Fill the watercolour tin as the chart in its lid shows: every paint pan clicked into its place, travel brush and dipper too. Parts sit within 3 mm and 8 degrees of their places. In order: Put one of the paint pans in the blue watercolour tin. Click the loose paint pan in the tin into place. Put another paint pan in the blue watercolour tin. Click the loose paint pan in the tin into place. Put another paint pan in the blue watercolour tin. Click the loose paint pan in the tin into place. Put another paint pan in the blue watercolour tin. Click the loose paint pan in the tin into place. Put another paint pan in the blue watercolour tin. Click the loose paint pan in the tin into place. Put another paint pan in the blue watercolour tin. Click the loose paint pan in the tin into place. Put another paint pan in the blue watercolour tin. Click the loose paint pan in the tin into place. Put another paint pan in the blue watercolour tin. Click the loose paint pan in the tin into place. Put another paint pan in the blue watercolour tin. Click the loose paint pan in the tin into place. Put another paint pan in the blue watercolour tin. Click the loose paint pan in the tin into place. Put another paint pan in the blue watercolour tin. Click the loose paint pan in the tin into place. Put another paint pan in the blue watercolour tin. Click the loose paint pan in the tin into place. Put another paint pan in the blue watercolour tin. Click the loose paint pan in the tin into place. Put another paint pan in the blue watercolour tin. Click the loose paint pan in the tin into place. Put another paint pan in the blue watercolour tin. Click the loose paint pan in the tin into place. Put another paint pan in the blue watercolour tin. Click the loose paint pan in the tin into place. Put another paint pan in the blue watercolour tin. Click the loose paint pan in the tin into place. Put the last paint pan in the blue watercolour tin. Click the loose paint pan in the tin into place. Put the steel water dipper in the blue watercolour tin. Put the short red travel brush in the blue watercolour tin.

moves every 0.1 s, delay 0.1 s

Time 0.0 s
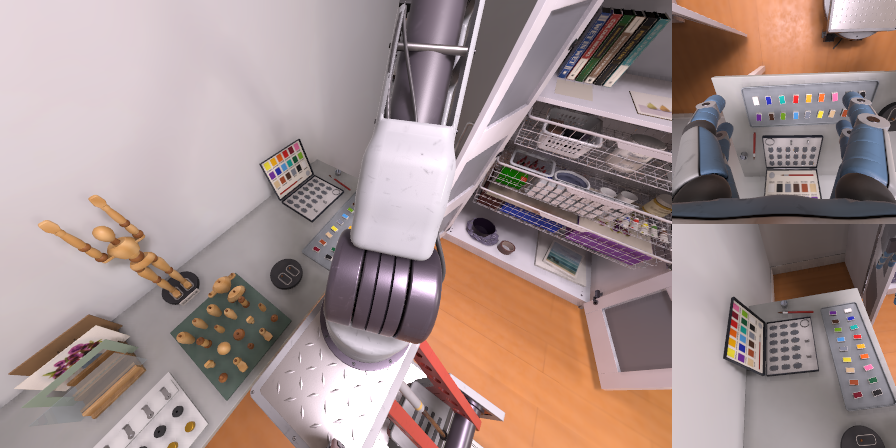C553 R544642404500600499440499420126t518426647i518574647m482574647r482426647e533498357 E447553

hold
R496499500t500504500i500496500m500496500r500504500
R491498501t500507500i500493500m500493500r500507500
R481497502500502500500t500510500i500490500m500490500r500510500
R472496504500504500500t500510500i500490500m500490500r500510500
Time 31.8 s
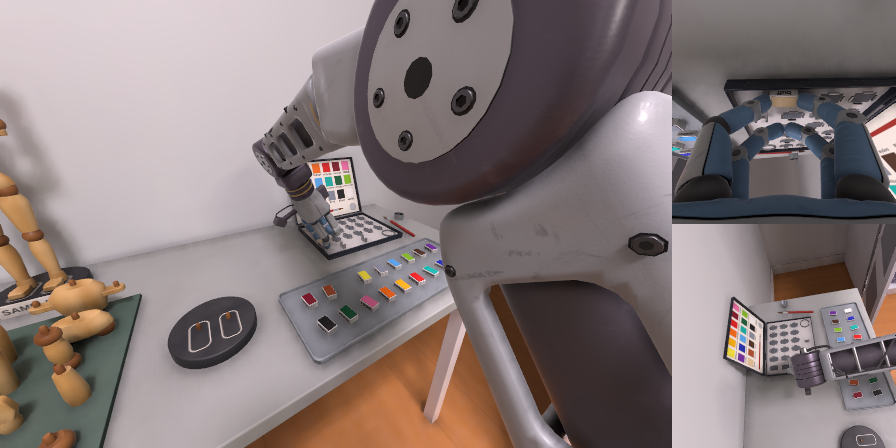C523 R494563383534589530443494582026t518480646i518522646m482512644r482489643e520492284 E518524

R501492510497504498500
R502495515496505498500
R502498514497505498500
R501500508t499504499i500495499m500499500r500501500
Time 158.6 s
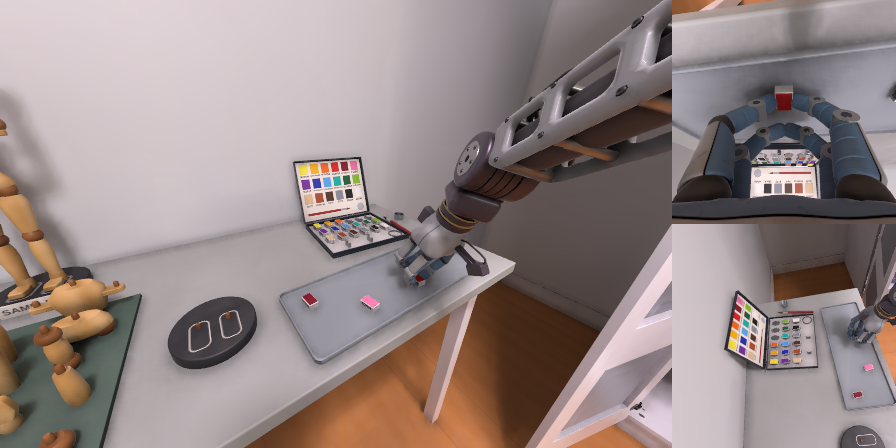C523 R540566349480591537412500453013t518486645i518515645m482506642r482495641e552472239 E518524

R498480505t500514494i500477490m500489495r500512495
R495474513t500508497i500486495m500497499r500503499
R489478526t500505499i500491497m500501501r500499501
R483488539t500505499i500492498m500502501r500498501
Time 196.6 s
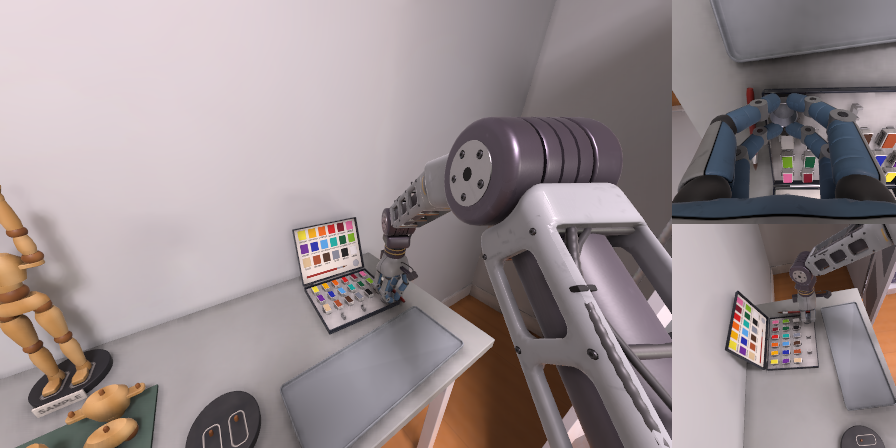C524 R541625388500600500411500455006t519489645i518511645m482509645r482490645e545514307 E518524

R499504500i502487494m502487494r502513494
Ri503487494m503487494r503512494
Ri503487494m503487494r503512494
Ri503487494m503487494r503512495
Ri503487494m503487494r503512495
Ri503487494m503487494r503512495
Ri503487494m503487494r503512495
Ri503487494m503487494r503512495
R499502500i503487494m503487494r503512495
R499501500i503487494m503487494r503512495
Rt498510495i503487494m503487494r503513495
R501500500i503487494m503487494r503513494
Ri503487494m503487494r503513494
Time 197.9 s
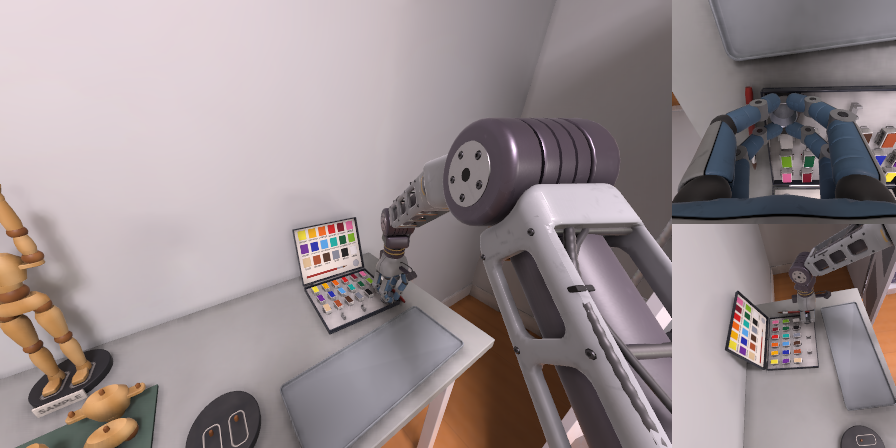C524 R541625388500600500411500455006t519489645i518511644m482509645r482490645e545514307 E518524

R501499500i503487494m503487494r503512494
R501499499i503487495m503487494r503512495
Ri503487495m503487494r503512495
R500501499i503487494m503487494r503512495
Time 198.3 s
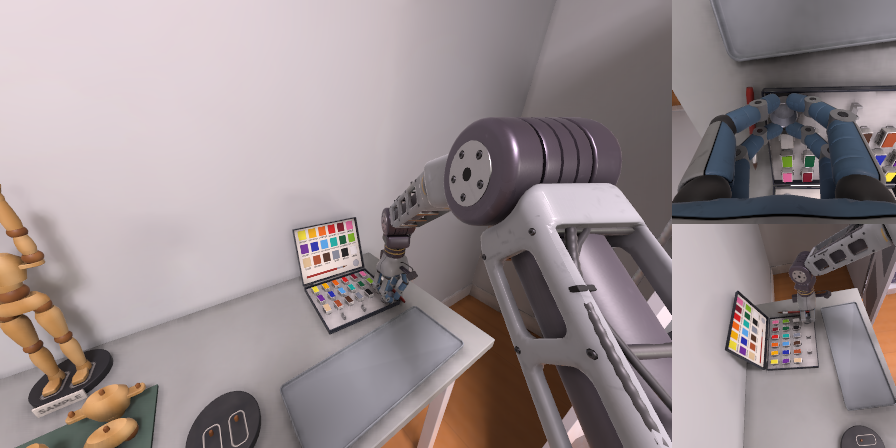C524 R541624388500600500411500455006t518489645i518511645m482509645r482490645e545513307 E518524

R500502500i503487494m503487494r503512495
R500503500i503487494m503487494r503512495
R500503500i503487494m503487494r503512494
Ri503487494m503486494r503512495
R500502501i503487494m503486494r503512495
R499501500i503487494m503486494r503512495
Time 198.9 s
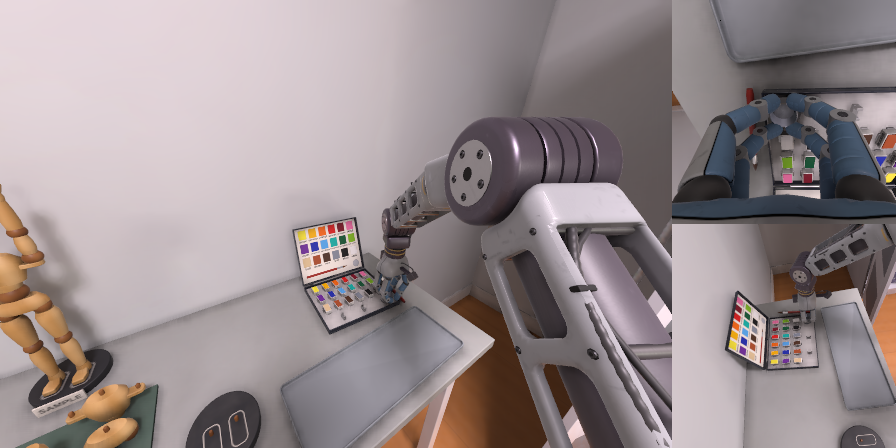C524 R541625388500600500411500455006t518489645i518511645m482509645r482490645e545514307 E518524

R498501499i503487494m503486494r503512495
R498500499i503487494m503486494r503512495
R498499501i503487494m503486493r503512494
Ri503487494m503486493r503512494
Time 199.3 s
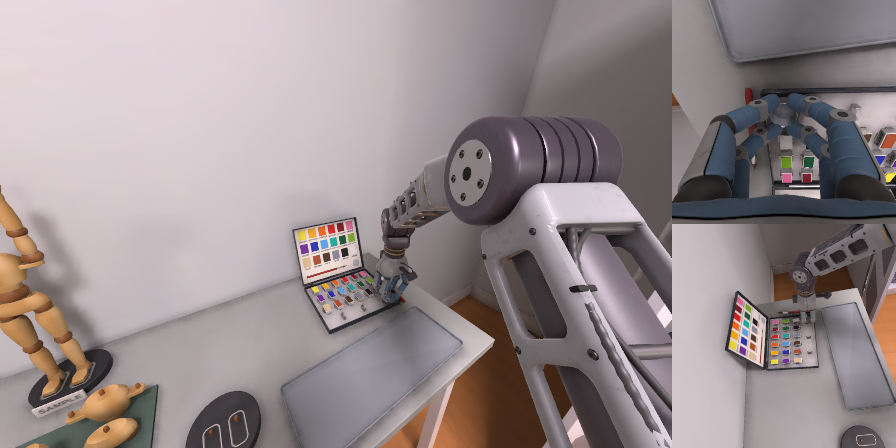C524 R541625388500600500411500455006t518489645i518511645m482509645r482490645e545513307 E518524

Ri503487494m503486493r503512494
R500499501i503487494m503487494r503512495
Ri503487494m503487494r503512495
R500501501i503487494m503487494r503512495
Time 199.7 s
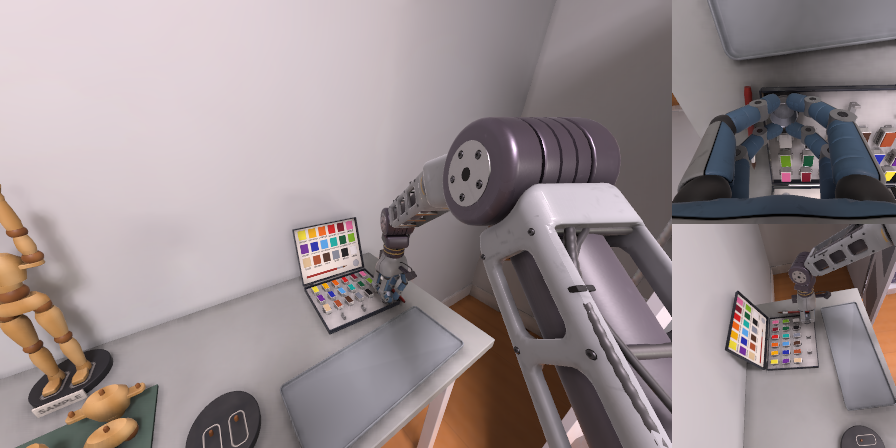C524 R540624388500600500411500455006t518489645i518511645m482509645r482490645e545514307 E518524

R500502500i503487494m503487494r503512495
R500503500i503487494m503487494r503512495
R500503500i503487494m503487494r503512495
Ri503487494m503486494r503512495
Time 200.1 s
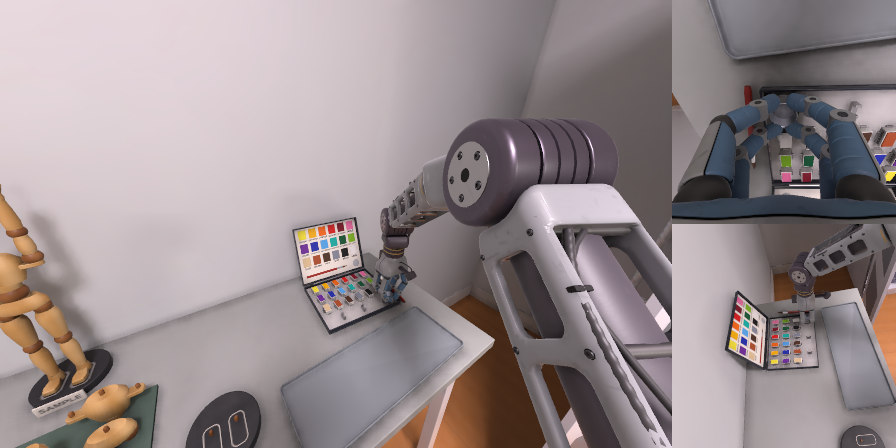C524 R540625388500600500411500455006t518489645i518511645m482509645r482490645e545514307 E518524

Ri503487495m503486494r503512495
R501502499i503487495m503486494r503512495
R502501500i503487495m503486494r503512495
R502501501i503487494m503486494r503512495
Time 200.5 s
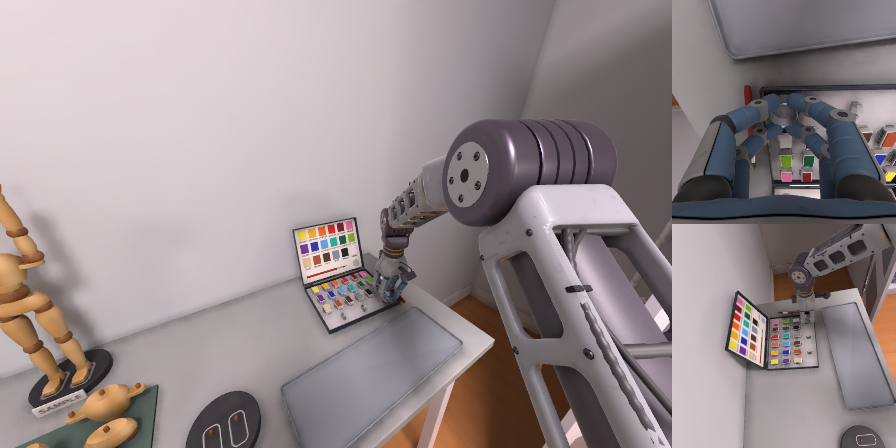C524 R540625388500600500411500455006t518489645i518511645m482509645r482490645e545514307 E518524

R502500501i503486494m503486494r503512495
R502499500i503486494m503486494r503512495
R502500500i503486494m503486494r503512495
R501499499i503487494m503486494r503512495
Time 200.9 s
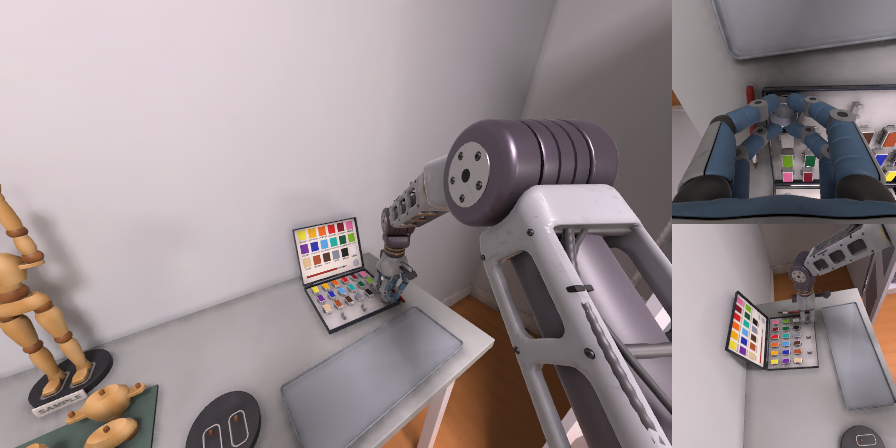C524 R541624389500600500411500455006t518489645i518511645m482510645r482490645e545514307 E518524

R501499499i503487494m503486494r503512495
Ri503487494m503486494r503512495
R500502500i503487494m503486494r503512495
Ri503487494m503486494r503512495
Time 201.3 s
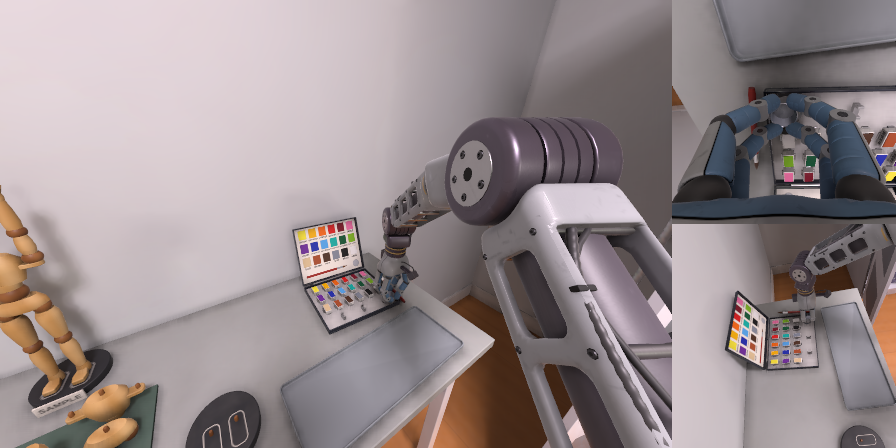C524 R541624388500600500411500455006t518489645i518511645m482510645r482490645e545514307 E518524

R500503500i503487494m503486494r503512495
R500503500i503487494m503486493r503512495
Ri503487494m503486494r503512495
R499502500i503487494m503486494r503512495
R499501499i503487494m503486494r503512495
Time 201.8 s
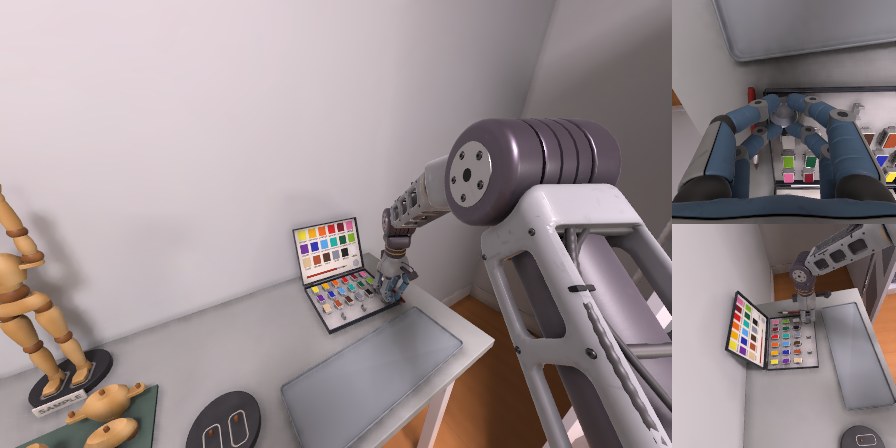C524 R541625388500600500411500455006t518489645i518511645m482509645r482490645e545514307 E518524

R500500499i503487494m503486494r503512495
Ri503487494m503486494r503512495
R500499498i503487494m503486494r503512495
R499499498i503487494m503486494r503512495
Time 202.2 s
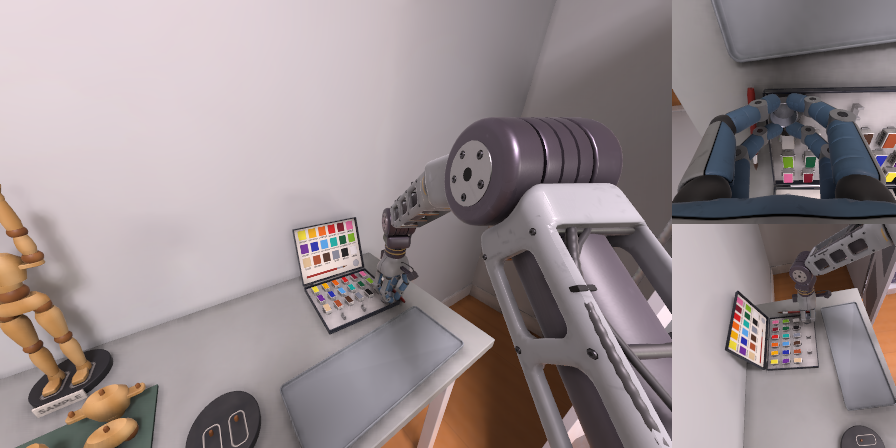C524 R541625388500600500411500455006t518489645i518511645m482510645r482490645e545513307 E518524

R499501499i503487494m503486493r503512495
Ri503487494m503486493r503512495
R500502500i503487494m503486493r503512494
R500503500i503487494m503486494r503512495
R501502501i503487494m503486494r503512495
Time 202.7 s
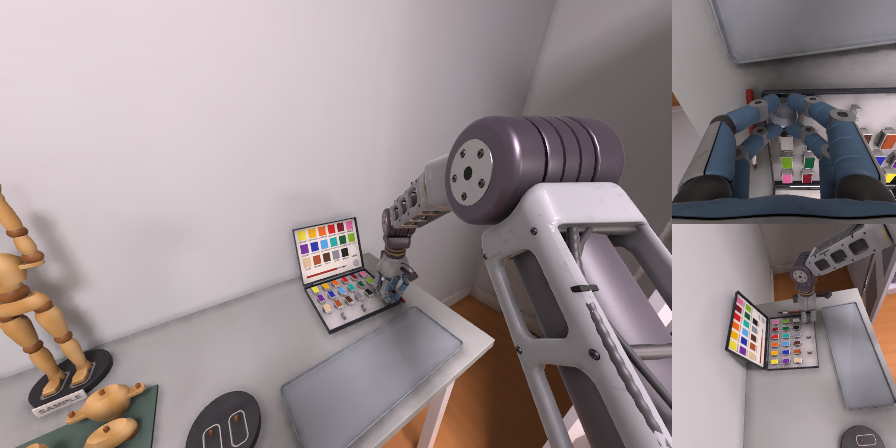C524 R541625388500600500411500455006t518489645i518511645m482509645r482490645e545513307 E518524

Ri503487494m503486494r503512495
R499500500i503487494m503486494r503512495
Ri503487494m503486494r503512495
R499500499i503487494m503486494r503512495
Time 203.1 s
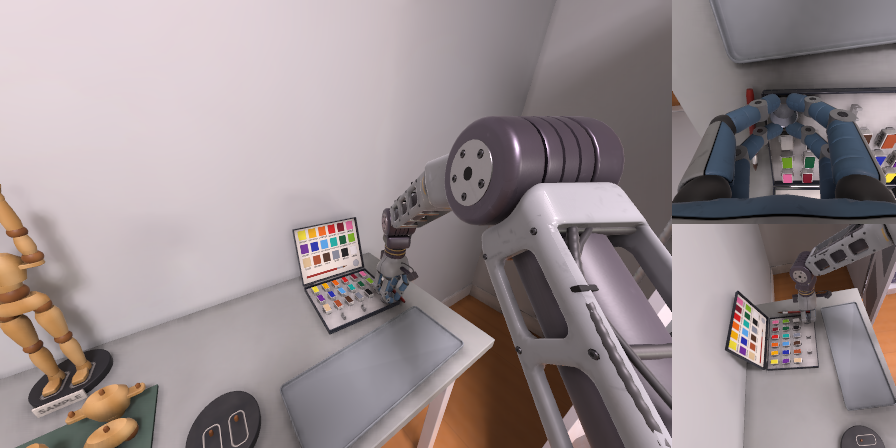C524 R541625388500600500411500455006t518489645i518511645m482509645r482490645e545513307 E518524

R499499499i503487494m503486493r503512495
R499500500i503487494m503486493r503512495
R499501501i503487494m503486493r503512494
R500502501i503487494m503486494r503512495
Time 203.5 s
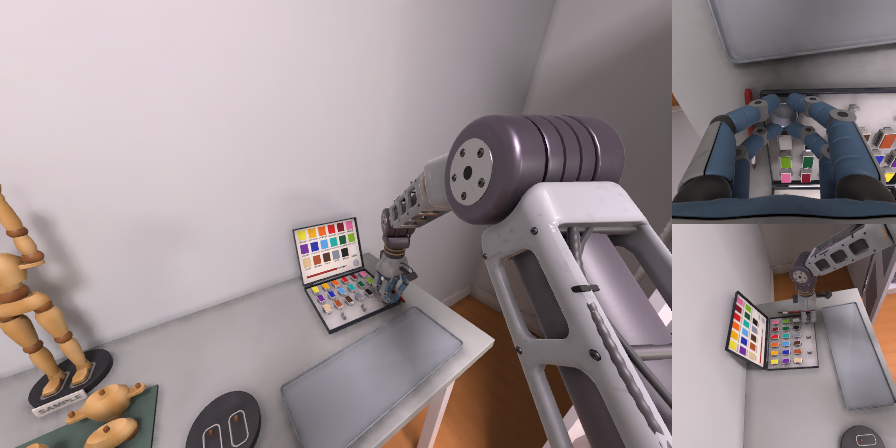C524 R541625388500600500411500455006t518489645i518511645m482509645r482490645e545513307 E518524

R500502500i503487494m503486494r503512495
Ri503487494m503486494r503512495
Ri503487494m503486494r503512495
R499501500i503487494m503486494r503512495
R498500500i503487494m503486494r503512495
R499501501i503487494m503486493r503512494
R499500501i503487494m503486493r503512494
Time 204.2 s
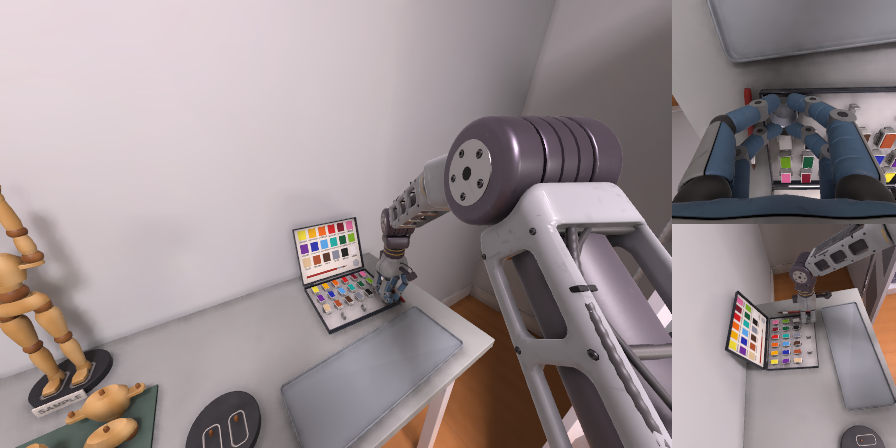C524 R540625388500600500411500455006t518489645i518511645m482509645r482490645e545513307 E518524

R500499501i503487494m503486493r503512494
R500500501i503487494m503486494r503512495
R500501501i503487494m503486494r503512495
R500503500i503487494m503486494r503512495
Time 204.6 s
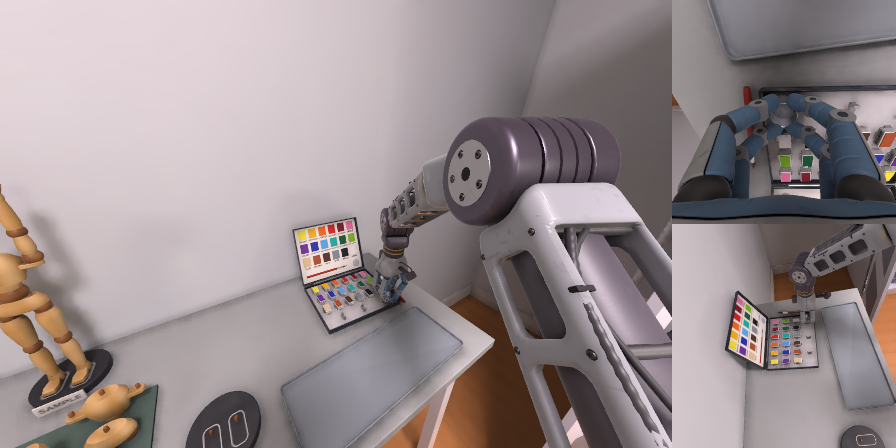C524 R540625388500600500411500455006t518489645i518511645m482509645r482490645e545514307 E518524

Ri503487494m503486493r503512495
R500503500i503487494m503486493r503512495
R500502499i503487494m503486493r503512495
R500501500i503487494m503486494r503512495
Ri503487494m503486494r503512495
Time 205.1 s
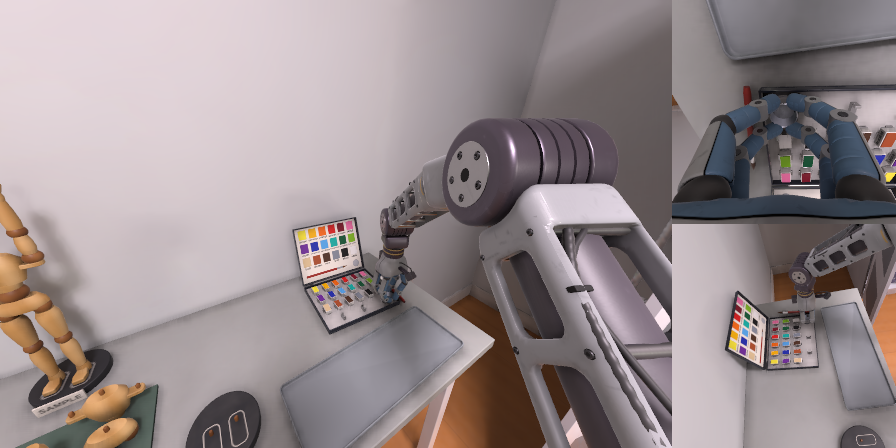C524 R540625388500600500411500455006t518489645i518511644m482509645r482490645e545514307 E518524

Ri503487494m503486494r503512495
Ri503487494m503486493r503512494
R500502500i503487494m503486493r503512494
R500503500i503487494m503486493r503512494
R500502501i503487494m503486494r503512495
R501501502i503487494m503486494r503512495
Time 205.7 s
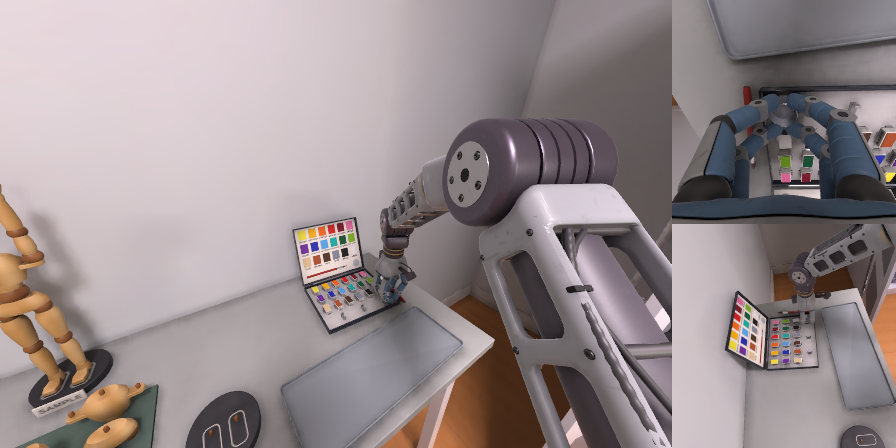C524 R540625388500600500411500455006t518489645i518511644m482509645r482490645e545514307 E518524

R501501501i503487494m503486494r503512495
Ri503487494m503486493r503512495
R500502499t499509496i503487494m503486493r503512495
Ri503487494m503486493r503512495
R500503499i503487495m503486494r503512495
R501502500i503487495m503486494r503512495
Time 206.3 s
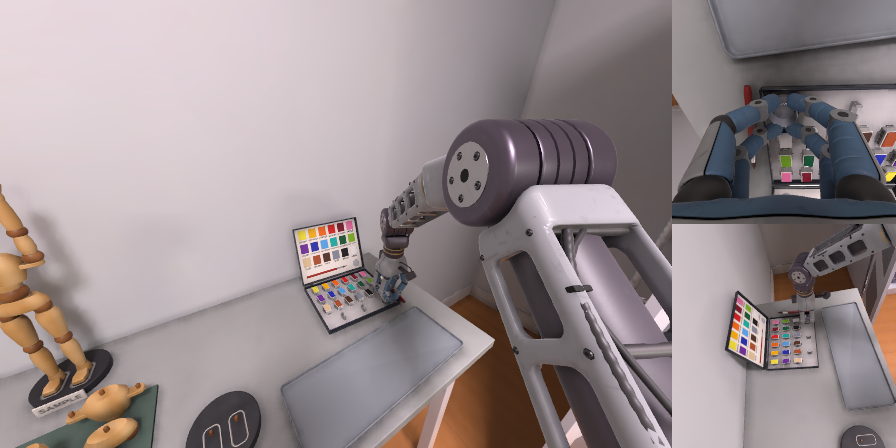C524 R540625388500600500411500455006t518489644i518511644m482509645r482490645e545514307 E518524

R502501501i503487495m503486494r503512495
R501501500i503487494m503486493r503512495
R500502500i503486494m503486493r503512495
Ri503486494m503486493r503512495
R501503500i503486494m503486494r503512495
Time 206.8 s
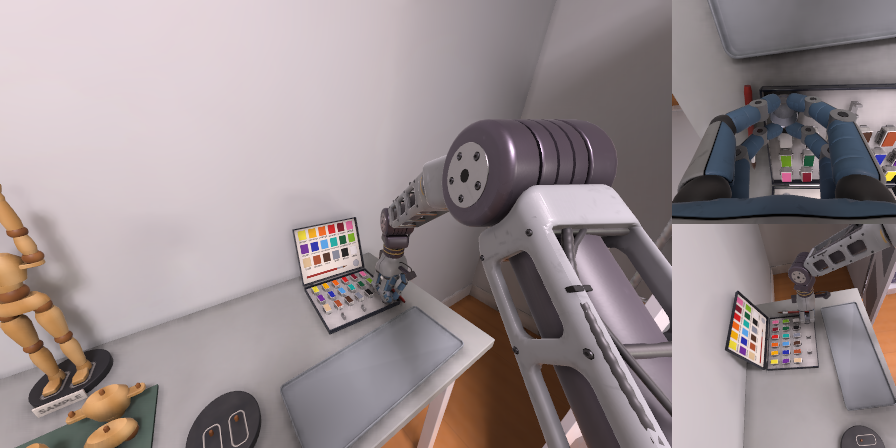C524 R540625389500600500411500455006t518489644i518511645m482509645r482490645e545514307 E518524

R501503500i503486494m503486494r503512495
R502502501i503486494m503486494r503512495
R502501500i503486494m503486493r503512495
R501501500i503486494m503486493r503512495
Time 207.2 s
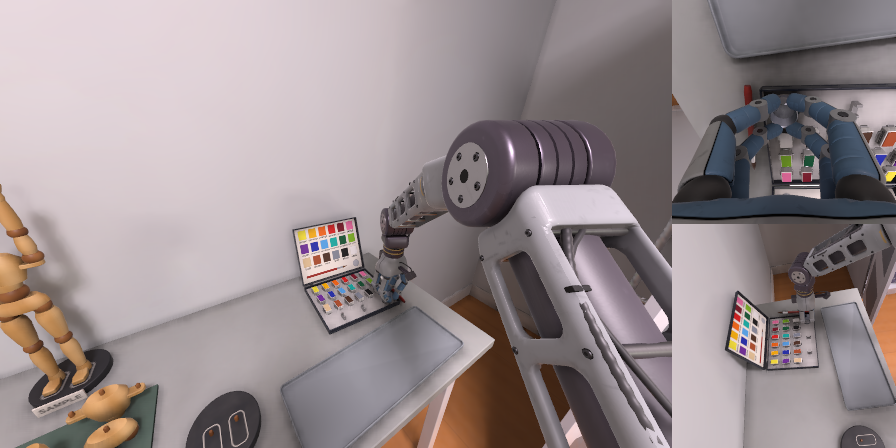C524 R540625389500600500411500455006t518489644i518511645m482510645r482490645e545514307 E518524

R500502500i503486494m503486493r503512495
Ri503486494m503486493r503512495
R501503500i503486494m503486494r503512495
Ri503486494m503486494r503512495
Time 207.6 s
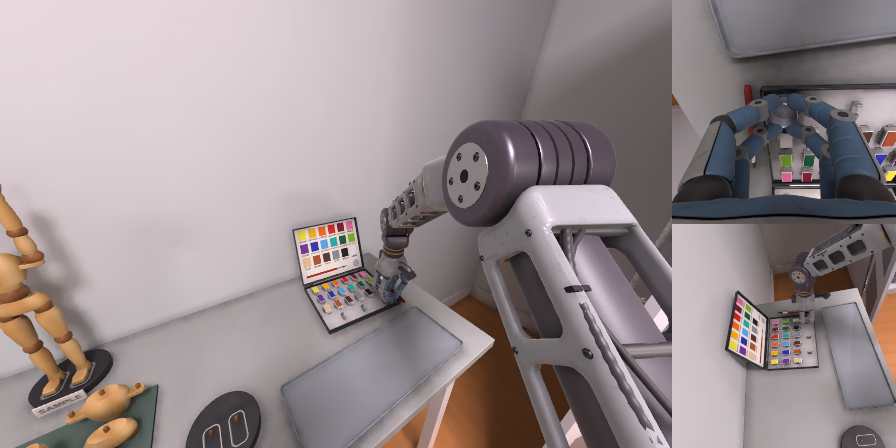C524 R540625389500600500411500455006t518489644i518511645m482509645r482490645e545514307 E518524

R503501500i503486494m503486494r503512495
R502501500i503486494m503486493r503512495
R500502500i503486494m503486493r503512495
Ri503486494m503485493r503512495
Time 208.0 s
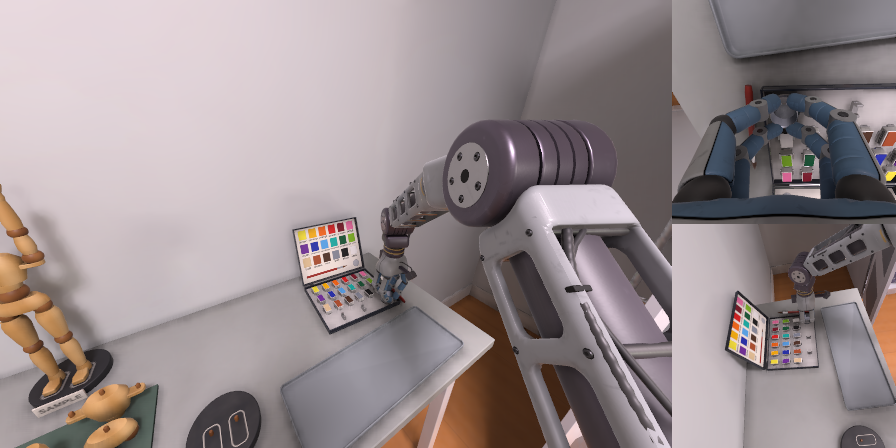C524 R540625389500600500411500455006t518489644i518511645m482510645r482490645e545514307 E518524

Ri503486494m503486494r503512495
Ri503486494m503486494r503512495
R501502500i503486494m503486494r503512495
R503501499i503486493m503486493r503512494
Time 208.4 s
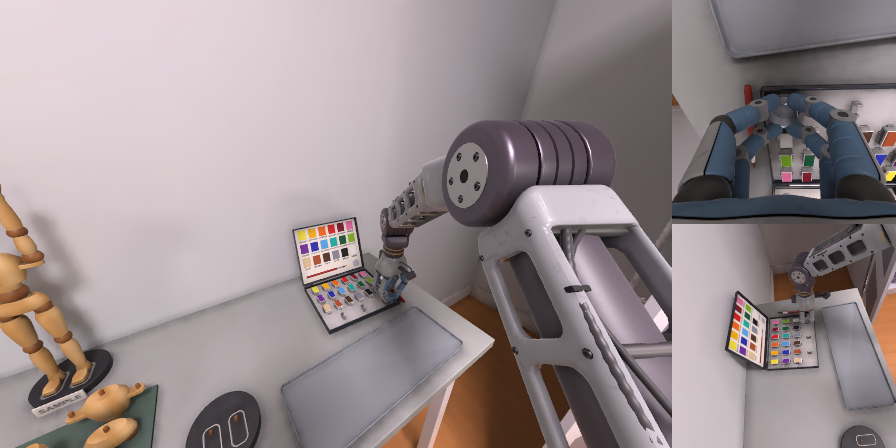C524 R540625389500600500411500455006t518489644i518511645m482510645r482490645e545514307 E518524

R504501499i503486493m503486493r503512494
R505500499i503486494m503485493r503512495
R504499499i503486493m503485493r503511495
R501500499i503486493m503485493r503511495
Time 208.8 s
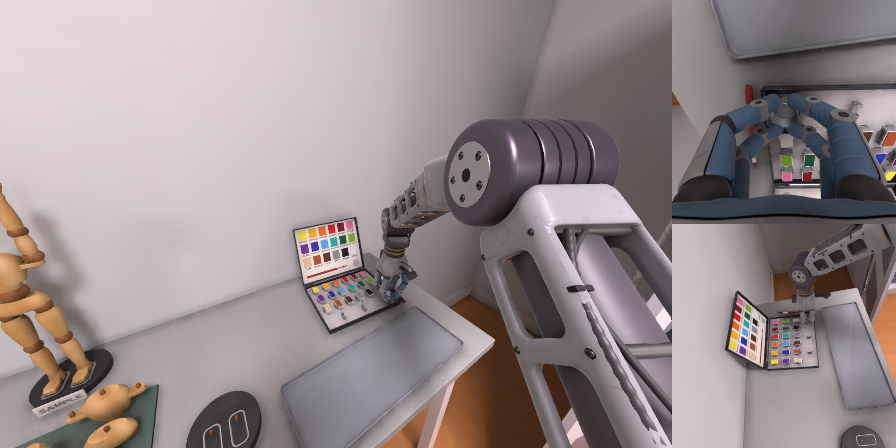C524 R542625388500600500411500455006t518489644i518511644m482510645r482491645e545514307 E518524

R497501500i503486494m503486494r503512495
R497503500i503486494m503486494r503512495
Ri503486494m503485494r503512495
R500503500i503486494m503486494r503512495
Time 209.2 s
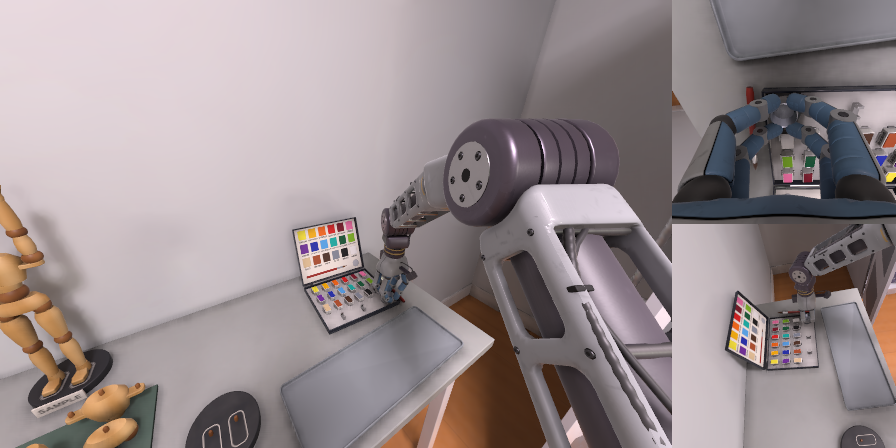C524 R541625388500600500411500455006t519489644i518511644m482509645r482490645e545514307 E518524

R501503500i503486494m503486494r503512495
R502502499i503486494m503486493r503512495
R502501498i503486494m503486493r503512495
R503501498i503486494m503486493r503512495
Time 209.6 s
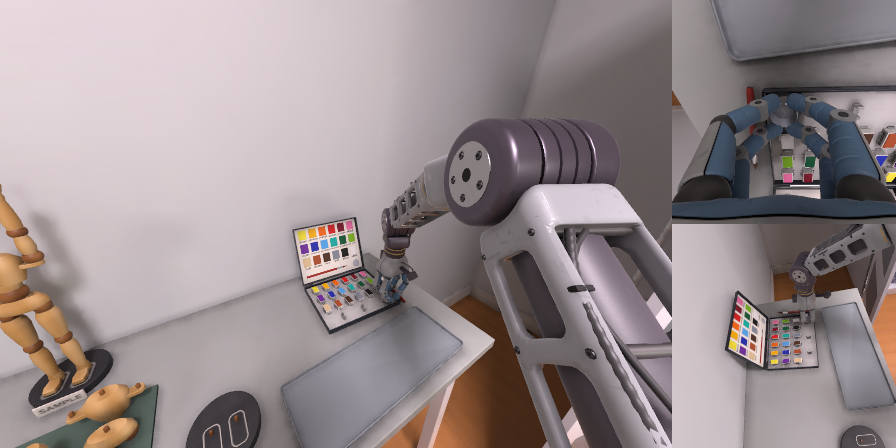C524 R541625388500600500411500455006t519489644i518511644m482509645r482490645e545514307 E518524

R502500498i503486494m503486494r503512495
R501500498i503486494m503486494r503512495
R499499499i503486494m503486494r503512495
R498498499i503486494m503486493r503512494
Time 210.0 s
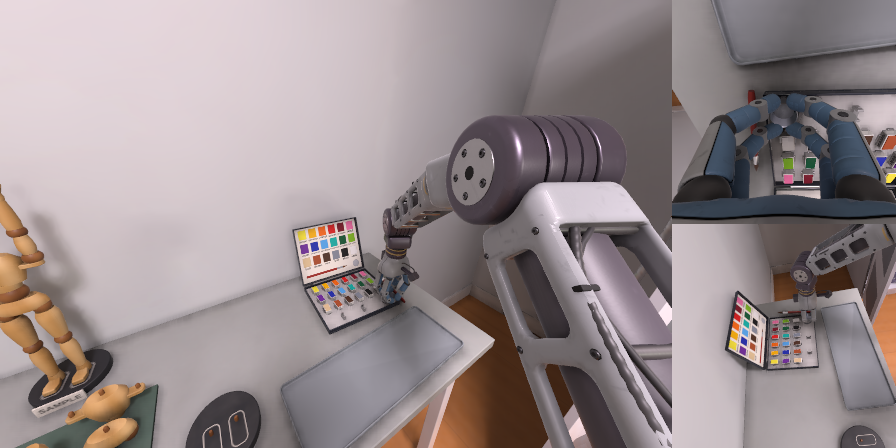C524 R542625387500600500411500455006t519489644i518511644m482509645r482490645e545513306 E518524

R499499500i503486494m503486493r503512494
R500501500i503486494m503486493r503512494
R500503500i503486494m503486494r503512495
R500503500i503486494m503486494r503512495
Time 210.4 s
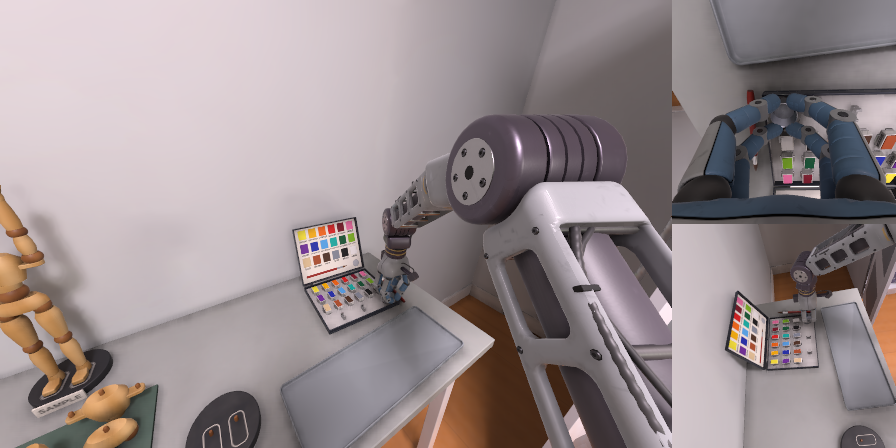C524 R541625387500600500411500455006t519489645i518511644m482509645r482490645e545513306 E518524

Ri503487494m503486494r503512495
R499503500i503487494m503486494r503512495
R499502500i503486494m503486494r503512495
R499501499i503487494m503486494r503512495
R499501499i503487494m503486494r503512495
R498500500i503487494m503486494r503512495
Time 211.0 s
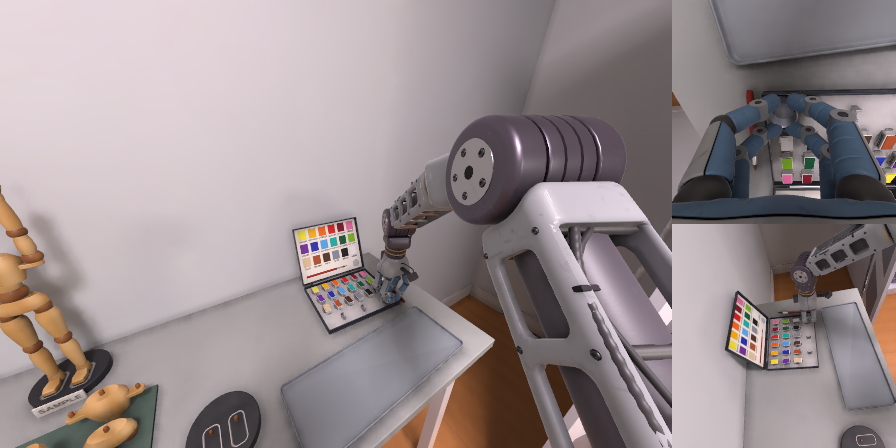C524 R541625387500600500411500455006t519489645i518511644m482509645r482490645e545513306 E518524

R497499500i503487494m503486494r503512495
Ri503487494m503486493r503512494
Ri503487494m503486493r503512494
R500499501i503487494m503486493r503512494
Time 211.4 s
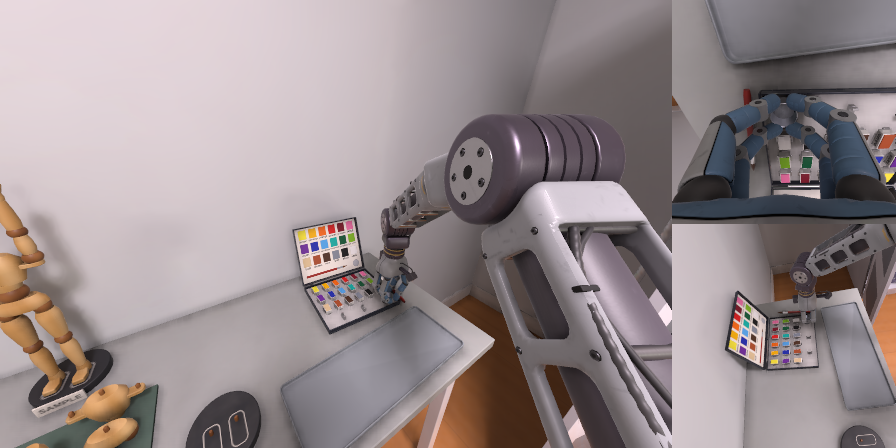C524 R540624387500600500411500455006t519489645i518511644m482509645r482490645e545513306 E518524

Ri503487494m503486494r503512495
R500501501i503487494m503486494r503512495
R500502500i503487494m503486494r503512495
R500503500i503487494m503486493r503512494
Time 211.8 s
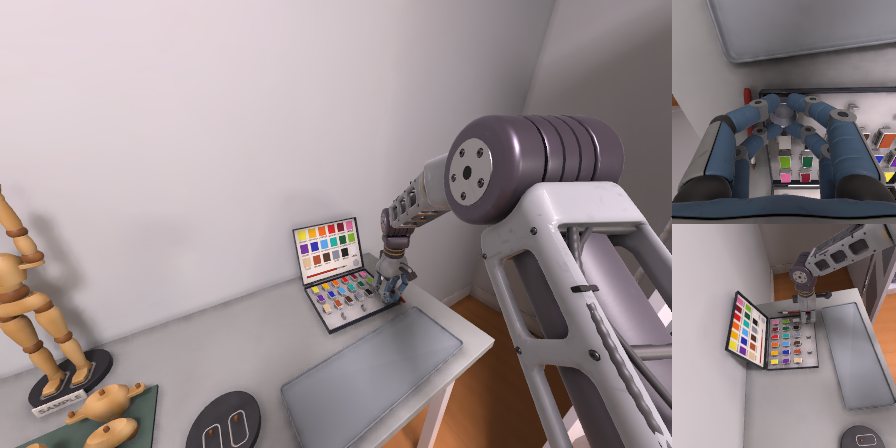C524 R540625387500600500411500455006t519489645i518511644m482509645r482490645e545513307 E518524

Ri503487494m503486493r503512494
R500503500i503487494m503486493r503512494
R500502499i503487494m503486494r503512495
R499501500i503487494m503486494r503512495
R499500501i503487494m503486494r503512495
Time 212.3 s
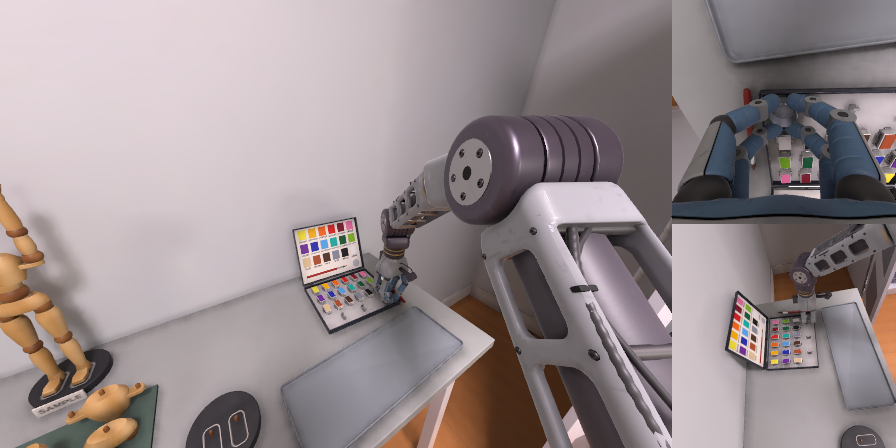C524 R540625387500600500411500455006t519489645i518510644m482509645r482490644e545513307 E518524

Ri503487494m503486494r503512495
R499500500i503487494m503486494r503512495
R498499501i503487494m503486494r503513495
R499500501i503487495m503486494r503513495
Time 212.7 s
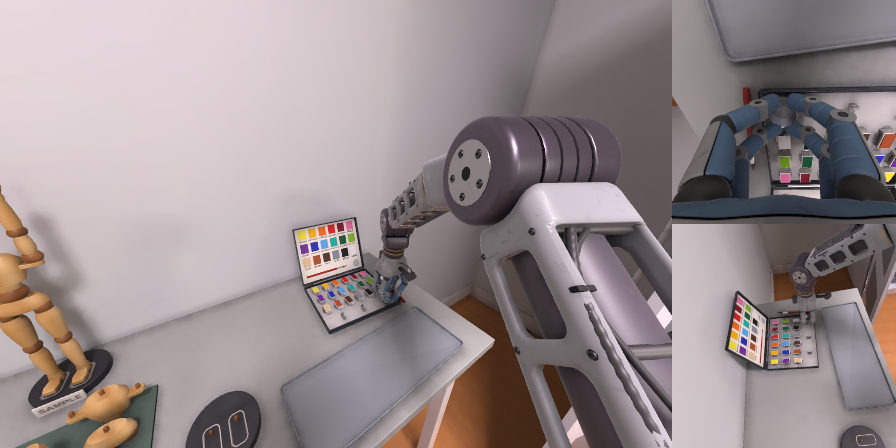C524 R540625388500600500411500455006t519489645i518510644m482509645r482490645e544513307 E518524

R500502501i503487494m503486493r503513494
Ri503487494m503486493r503513494
R500503500i503487494m503486493r503512494
R501503499i503487494m503486493r503512494
R501502499i503487494m503486494r503512495
R501500501i503487494m503486494r503512495
Ri503487494m503486494r503512495
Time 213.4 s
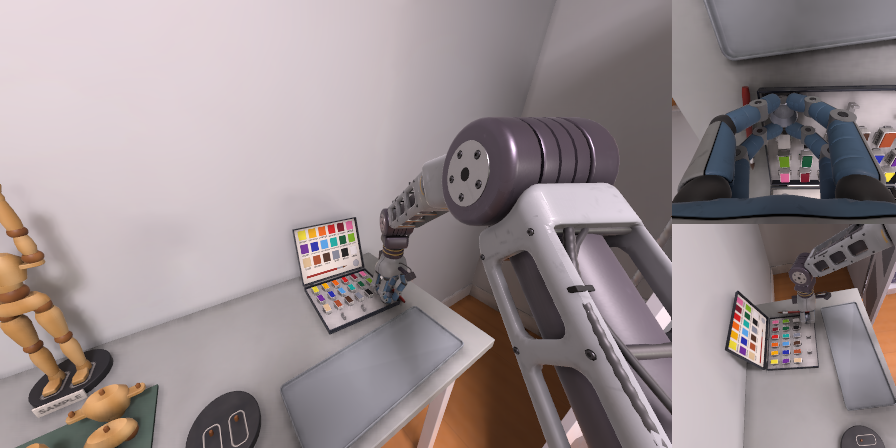C524 R540625388500600500411500455006t519489645i518511644m482509645r482490645e544514307 E518524

R500501501i503487494m503486493r503513494
Ri503487494m503486493r503513494
R500501500i503487494m503486493r503513494
Ri503487494m503486494r503513495
Ri503487494m503486494r503513495
R500500500i503487495m503486494r503513495
